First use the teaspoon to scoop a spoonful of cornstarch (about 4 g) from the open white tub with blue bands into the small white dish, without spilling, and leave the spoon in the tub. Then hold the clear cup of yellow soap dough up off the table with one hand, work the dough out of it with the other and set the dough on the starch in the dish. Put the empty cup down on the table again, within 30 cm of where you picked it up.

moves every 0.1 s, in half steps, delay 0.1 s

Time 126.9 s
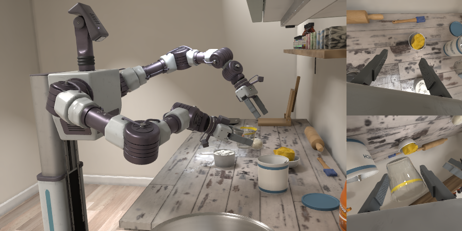C510 R563578554588541525482480596076e471555476 L590568605547582467443500418080e507502666

R547530532498488498500
R561544542496482499500
R558548538496482499500
R544554530496488499500
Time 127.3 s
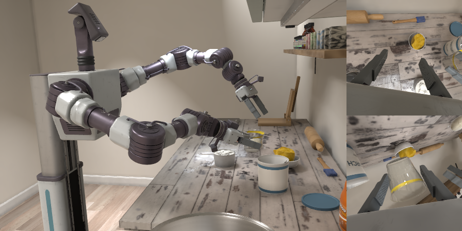C510 R574586561585541533472483595076e476558484 L590568605547582467443500418080e507502666

R528560519498492498500
R512566510
R503568504
R498558500
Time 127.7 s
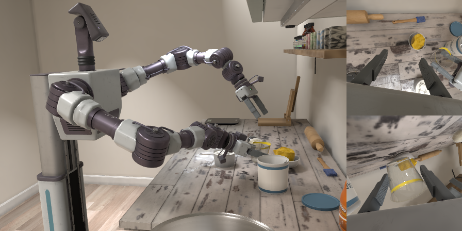C510 R578599564584541535468484594076e476564489 L590568605547582467443500418080e507502666

R498544498
R498528498
R498518498
hold
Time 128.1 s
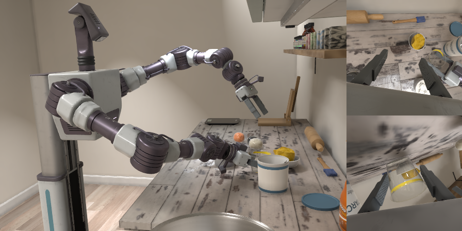C510 R578606564584541535469484594076e475567491 L590568605547582467443500418080e507502666

hold
hold
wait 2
R500498498
hold
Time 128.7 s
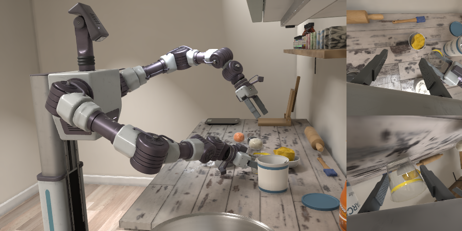C510 R578606564584541535469484594076e475567491 L590568605547582467443500418080e507502666

hold
hold
hold
hold
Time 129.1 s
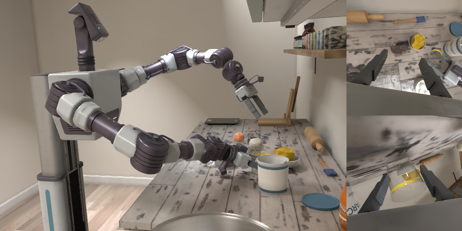C510 R579606564584541535469484594076e475567491 L590568605547582467443500418080e507502666

hold
R496500499500500500527
hold
hold
hold
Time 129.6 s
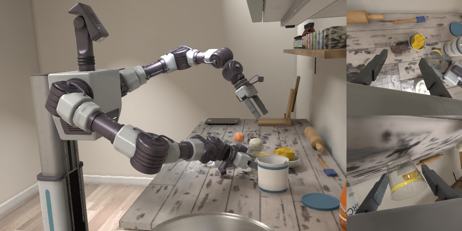C510 R578607564584541535469484594092e475568491 L590568605547582467443500418080e507502666

hold
hold
hold
hold
R495496497
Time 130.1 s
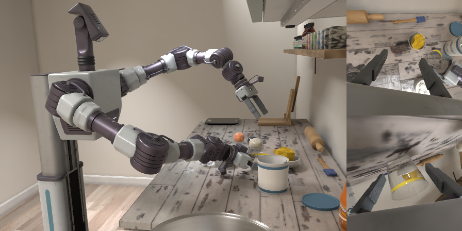C510 R578607564584541535469484594103e475568491 L590568605547582467443500418080e507502666

R476486490
R456476484
R445472480
R443470478
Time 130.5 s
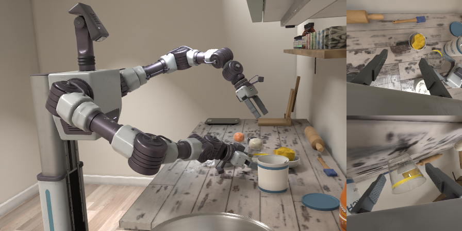C510 R573604562584541535469484594103e472567485 L590568605547582467443500418080e507502666

R445462478
R449448475
R454424472
R459404467
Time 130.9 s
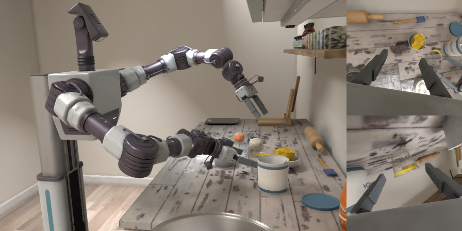C510 R562596557584541535469484594103e467562475 L590568605547582467443500418080e507502666

R463392464
R465398466e495424462
R476434478
R490472492
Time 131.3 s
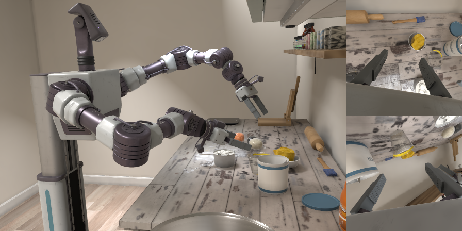C510 R555576551584541535469484594103e465549467 L590568605547582467443500418080e507502666

hold
R500498500
hold
hold
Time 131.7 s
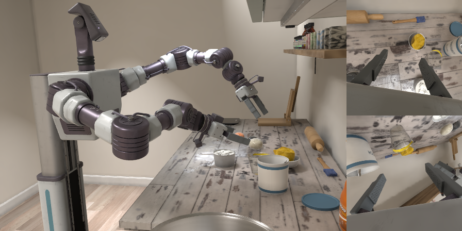C510 R555574550584541535469484594103e466549467 L590568605547582467443500418080e507502666

hold
hold
hold
hold
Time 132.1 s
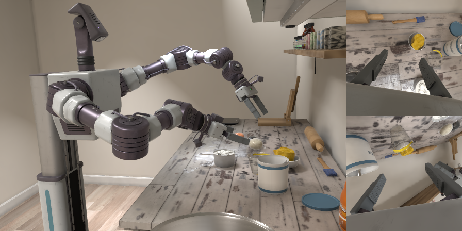C510 R555574550584541535469484594103e466549467 L590568605547582467443500418080e507502666

hold
hold
hold
hold
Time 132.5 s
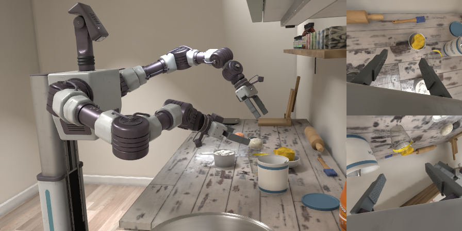C510 R555574550584541535469484594103e466549467 L590568605547582467443500418080e507502666

hold
hold
hold
hold
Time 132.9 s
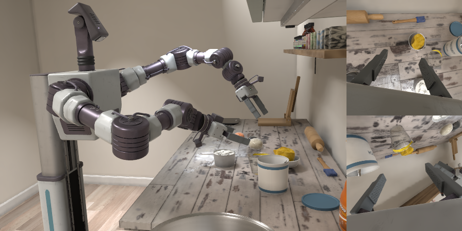C510 R555574550584541535469484594103e466549467 L590568605547582467443500418080e507502666

hold
hold
hold
hold
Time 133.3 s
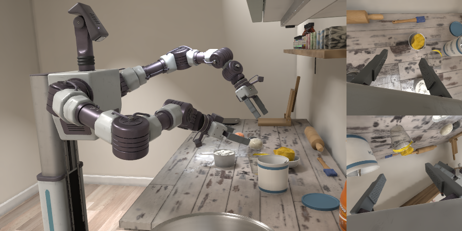C510 R555574550584541535469484594103e466549467 L590568605547582467443500418080e507502666

done
